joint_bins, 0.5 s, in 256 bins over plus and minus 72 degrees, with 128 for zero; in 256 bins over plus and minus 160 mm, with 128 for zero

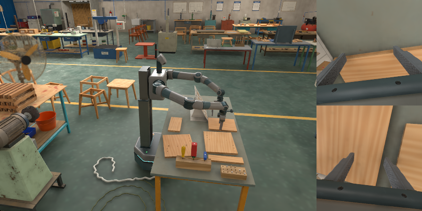R joints 86 42 -94 61 -76 78 -162, 741 -357 50, 0 24 -97, -2 -97 -24, 80. L joints 93 -7 -120 43 -52 61 129, 746 -123 41, 0 -27 -96, 100 -2 0, 128. Torso joints 624. Base. Camera 434 -2355 1220, -15 89 -44, 99 16 -1

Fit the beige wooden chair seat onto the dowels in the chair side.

126 127 128 127 127 126 127 160 126 128 127 127 127 127 127 255 128 128 128 128
